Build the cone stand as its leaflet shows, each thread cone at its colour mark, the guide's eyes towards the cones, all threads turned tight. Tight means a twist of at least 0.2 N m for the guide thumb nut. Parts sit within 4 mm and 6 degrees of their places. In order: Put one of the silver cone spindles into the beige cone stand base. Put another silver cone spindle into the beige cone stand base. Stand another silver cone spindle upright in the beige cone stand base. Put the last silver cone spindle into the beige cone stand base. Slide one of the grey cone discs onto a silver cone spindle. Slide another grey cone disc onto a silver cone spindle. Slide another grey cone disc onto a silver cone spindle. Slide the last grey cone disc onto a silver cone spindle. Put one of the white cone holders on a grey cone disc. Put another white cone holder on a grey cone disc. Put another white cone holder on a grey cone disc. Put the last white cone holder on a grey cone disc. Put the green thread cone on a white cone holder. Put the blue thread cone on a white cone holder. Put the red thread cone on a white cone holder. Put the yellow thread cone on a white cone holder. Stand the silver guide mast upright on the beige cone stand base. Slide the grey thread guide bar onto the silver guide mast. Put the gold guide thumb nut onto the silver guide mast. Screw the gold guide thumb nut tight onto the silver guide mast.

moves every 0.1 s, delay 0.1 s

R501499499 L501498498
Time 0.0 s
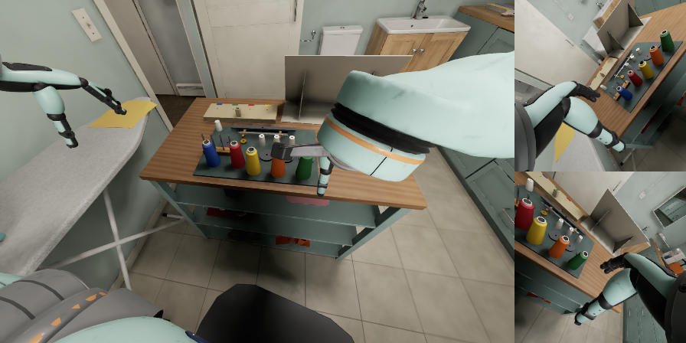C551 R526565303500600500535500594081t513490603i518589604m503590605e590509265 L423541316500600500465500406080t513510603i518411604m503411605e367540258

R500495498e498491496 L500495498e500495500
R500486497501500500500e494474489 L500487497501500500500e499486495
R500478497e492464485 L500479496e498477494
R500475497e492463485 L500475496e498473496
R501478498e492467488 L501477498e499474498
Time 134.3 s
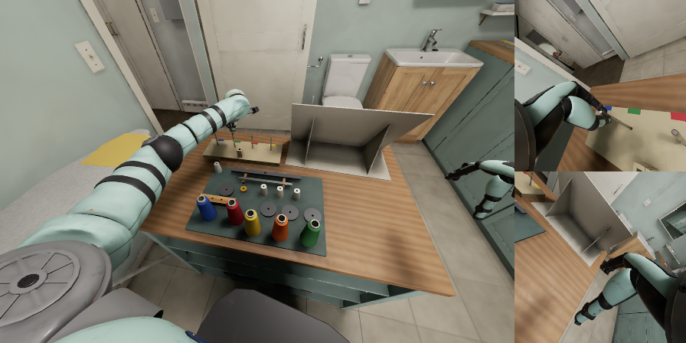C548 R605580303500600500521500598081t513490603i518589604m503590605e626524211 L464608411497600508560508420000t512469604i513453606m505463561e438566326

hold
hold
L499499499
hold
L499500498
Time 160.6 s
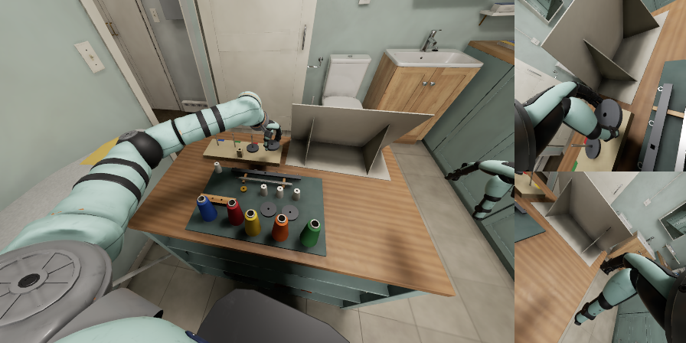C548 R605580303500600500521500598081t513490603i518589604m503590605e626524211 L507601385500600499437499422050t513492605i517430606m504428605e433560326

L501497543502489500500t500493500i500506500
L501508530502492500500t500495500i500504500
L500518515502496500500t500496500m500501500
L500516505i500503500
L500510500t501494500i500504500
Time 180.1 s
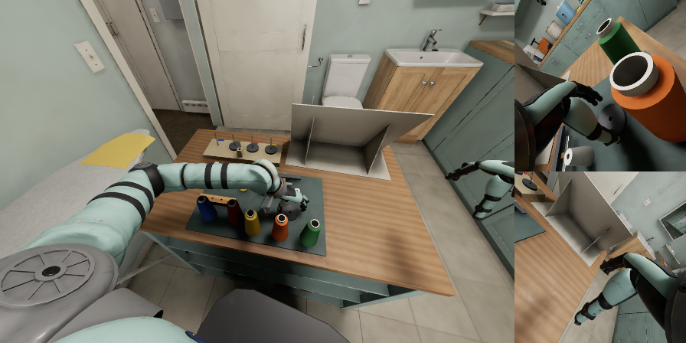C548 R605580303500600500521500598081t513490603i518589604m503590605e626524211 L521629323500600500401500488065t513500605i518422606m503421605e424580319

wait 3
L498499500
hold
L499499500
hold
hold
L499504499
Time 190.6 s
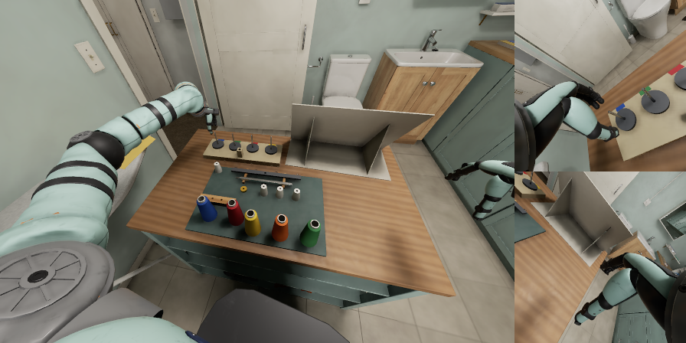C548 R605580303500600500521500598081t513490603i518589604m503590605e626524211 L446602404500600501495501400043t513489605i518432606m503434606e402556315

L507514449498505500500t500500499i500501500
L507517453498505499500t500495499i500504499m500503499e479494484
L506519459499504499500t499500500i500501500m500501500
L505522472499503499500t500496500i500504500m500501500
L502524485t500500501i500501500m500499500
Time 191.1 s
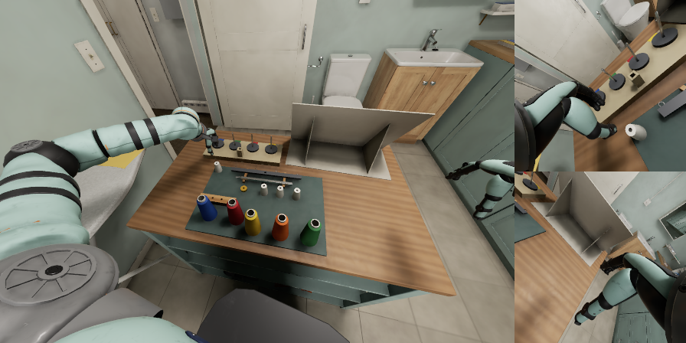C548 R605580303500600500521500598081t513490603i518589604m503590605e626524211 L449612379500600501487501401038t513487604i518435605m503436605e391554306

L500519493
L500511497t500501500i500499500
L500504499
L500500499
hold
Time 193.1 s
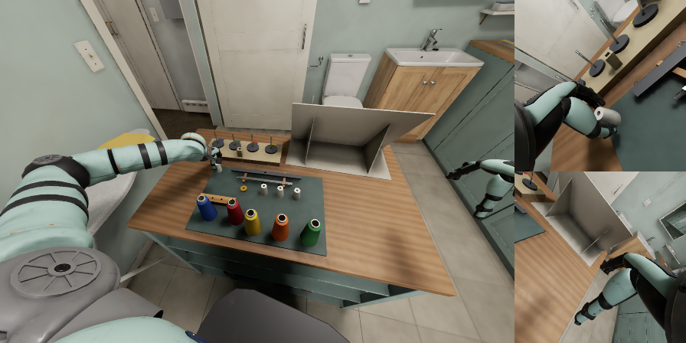C548 R605580303500600500521500598081t513490603i518589604m503590605e626524211 L450628377500600500486500401038t513486604i518436606m503435605e393562306

Lt500497500i500503500m500503500
Lt500491500i500506500m500508500
Lt500489500m500510500
Lt500495500i500506500m500505500
Lt500496500i500506500m500504500
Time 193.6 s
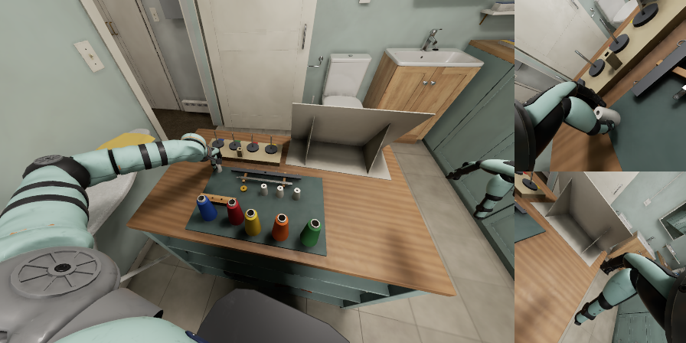C548 R605580303500600500521500598081t513490603i518589604m503590605e626524211 L450628377499600500486500401022t513478605i518442606m503444605e393562306

Lt500498499i500503499m500501499
Lt500494498i500502499m500501499
hold
Lt501494499i500503499m500501500
Li499504499m500502500
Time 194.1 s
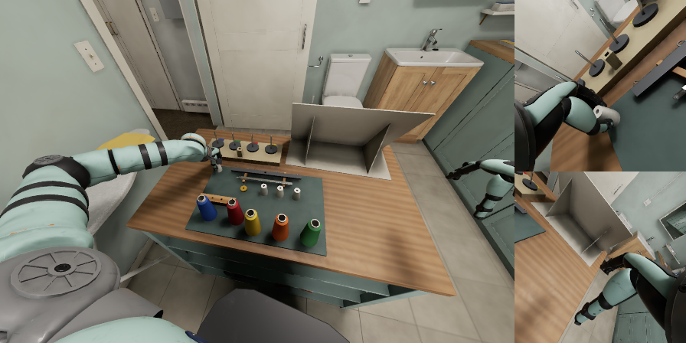C548 R605580303500600500521500598081t513490603i518589604m503590605e626524211 L450628377499600500486500401019t513476604i518444605m503444605e393562306

Lt501494499i499505499m500503500
Lm500503499
Lt500493498i500506499m500503499
L500496499t500492498m500503499
L500484500
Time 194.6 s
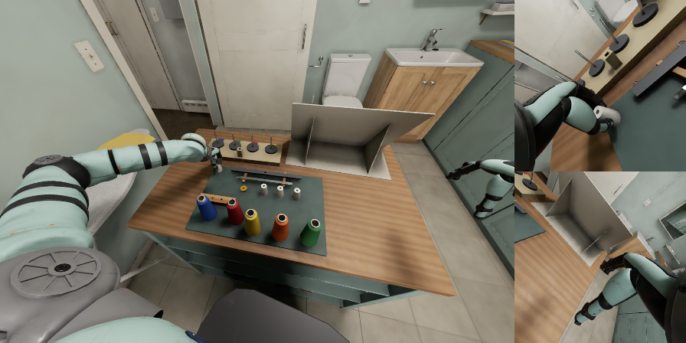C548 R605580303500600500521500598081t513490603i518589604m503590605e626524211 L450628377500600500486500401019t513476604i518444605m503445605e393562306

L502471504
L507464514i500506498
L511462524t501491498
L515465531
L517468535
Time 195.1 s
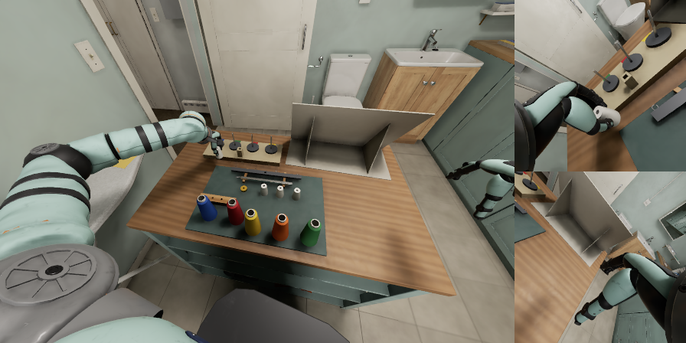C548 R605580303500600500521500598081t513490603i518589604m503590605e626524211 L454610387500600499486499401018t513476604i518445605m503445605e398557312

L517470537t501490497i499507498m500503499
L516471536
L516475534
L514482531
L510498521
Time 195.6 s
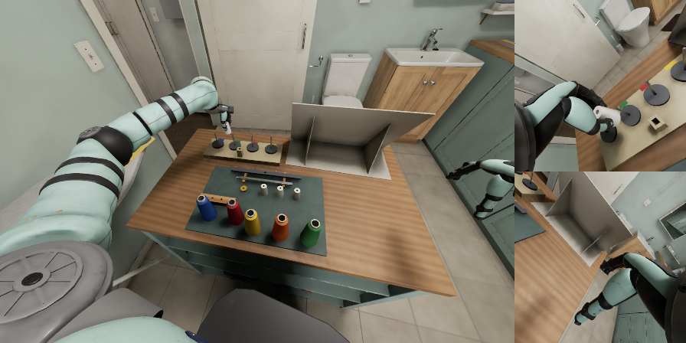C548 R605580303500600500521500598081t513490603i518589604m503590605e626524211 L463597407500600499486499401018t513476604i517444605m503445605e417556323

L505512511
L501514504
L500509500
L499504499
hold
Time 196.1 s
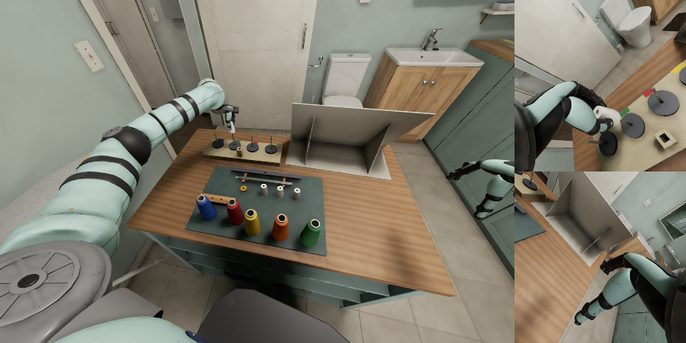C548 R605580303500600500521500598081t513490603i518589604m503590605e626524211 L465602410499600500486500401018t513476604i517444605m503445605e422558324

hold
hold
hold
L499501498
L499503498
L500505499
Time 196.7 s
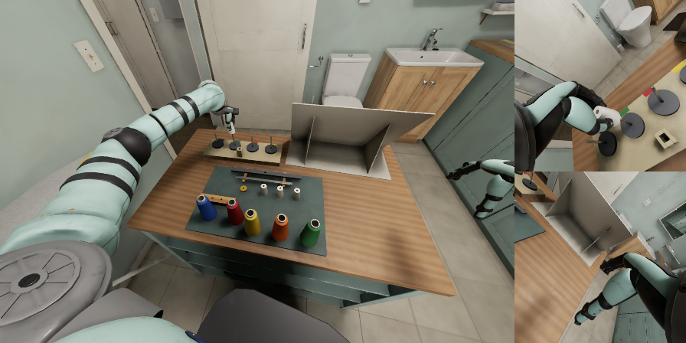C548 R605580303500600500521500598081t513490603i518589604m503590605e626524211 L465603410500600500486500401018t513476604i517444605m503445605e422559324

L500509499
L500518499
L500527499e507511499
L501530499e509512499
L500528499e509513499
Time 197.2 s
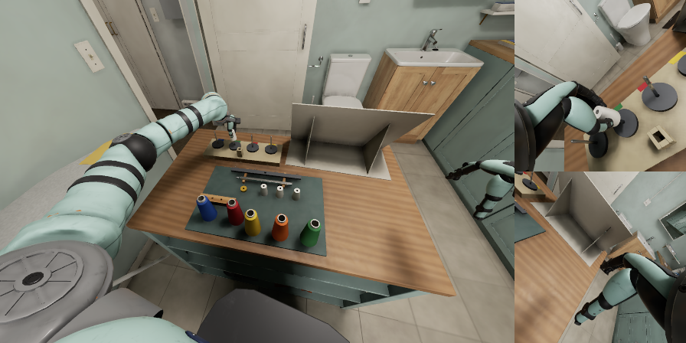C548 R605580303500600500521500598081t513490603i518589604m503590605e626524211 L465616411499600500486500401018t513476604i517444605m503445605e424564324

L500520498
L500509499
L500502499
hold
hold
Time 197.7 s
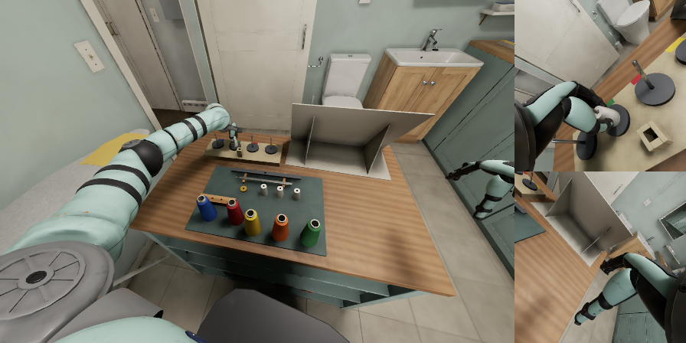C548 R605580303500600500521500598081t513490603i518589604m503590605e626524211 L465622411499600500486500401018t513476604i517444605m503446605e426567324

hold
Lt500495499i500503499m500502499
Lt500499500i500500501m500500501
Lt500501500i500499500m500499500
Lt500501500i500498500m500498500
Lt500502500m500497500
Lt500503500i500497500m500497500
Lt500508500i500493500m500492500
Lt500507500i500494500
Lm501495500
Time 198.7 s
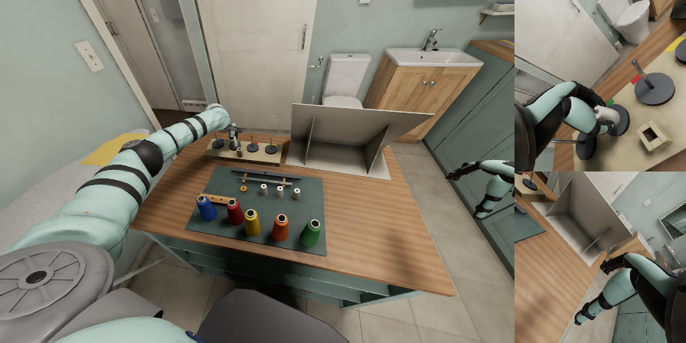C548 R605580303500600500521500598081t513490603i518589604m503590605e626524211 L465622411499600500486500401031t513482604i518438605m503439605e426567323

hold
hold
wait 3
L500491498
L500477498
L501465495
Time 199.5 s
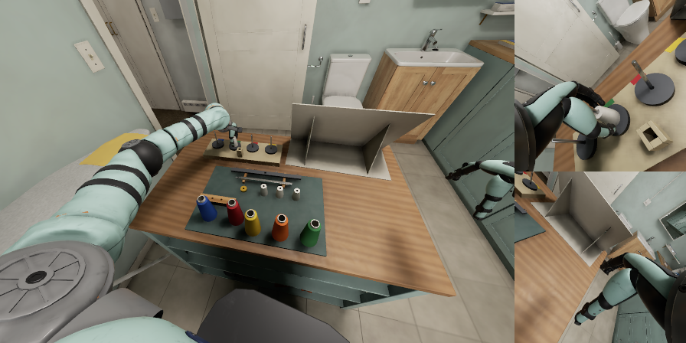C548 R605580303500600500521500598081t513490603i518589604m503590605e626524211 L465619411499600500486500401037t512486604i518436605m504435605e424565324

L504457489500501499500
L510465477500502499500
L518483463500502500500
L522497455499502500500
L522502454499503500500
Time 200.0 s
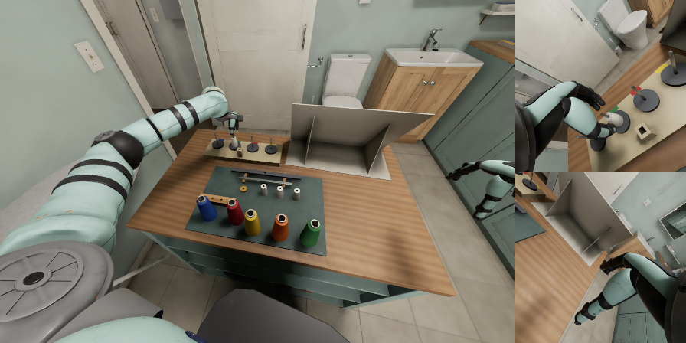C548 R605580303500600500521500598081t513490603i518589604m503590605e626524211 L471605399500600501483501401037t512486604i518436605m504435605e414559321

L523503453499503500500
L524504453499503500500e496499498
L523504453499503499500
L523504452499503499500
L524505452499503500500
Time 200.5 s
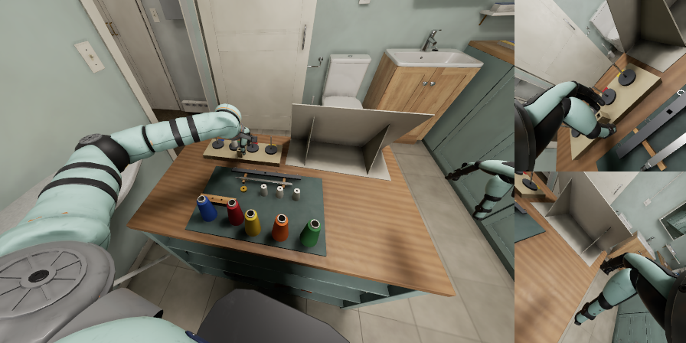C548 R605580303500600500521500598081t513490603i518589604m503590605e626524211 L484607373500600501478501402037t512486604i518436605m504435605e410560319

L524505453499503500500
L523506455
L520509458499502500500
L516514467499502500500
L510520479
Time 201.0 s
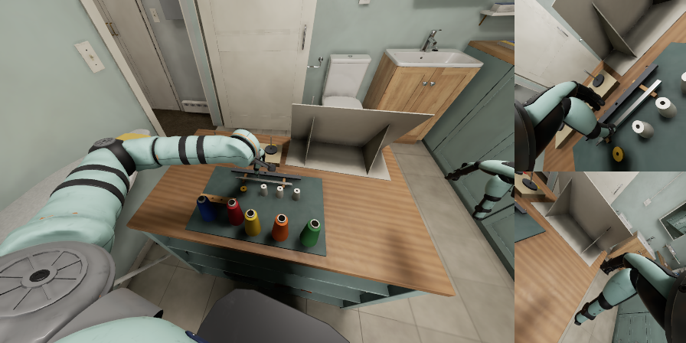C548 R605580303500600500521500598081t513490603i518589604m503590605e626524211 L497612349500600501474501403037t512486604i518436605m504435605e416565321

L504519490499501500500
L501513496
L500507498
hold
hold
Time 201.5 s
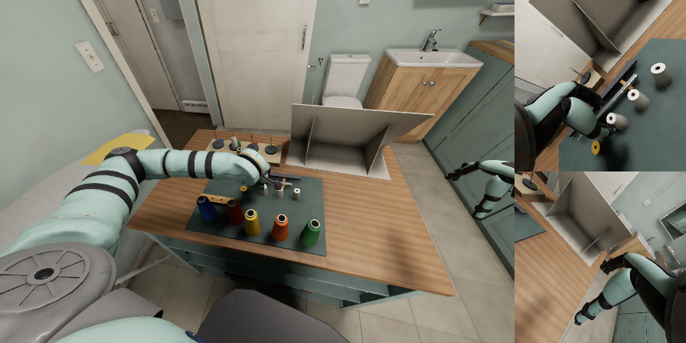C548 R605580303500600500521500598081t513490603i518589604m503590605e626524211 L499620345500600500473500404037t512486604i518436605m504435605e417570320

hold
hold
hold
L499509500
L498518500
L499518500
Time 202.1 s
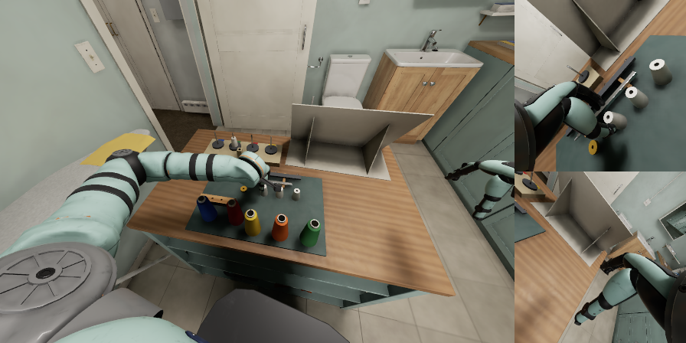C548 R605580303500600500521500598081t513490603i518589604m503590605e626524211 L498624346500600500473500404037t512486604i518436605m504435605e417572319

L499515499
L499508499
hold
hold
Lt500497500i500503500m500503500
Lt500491500i500508500m500508500
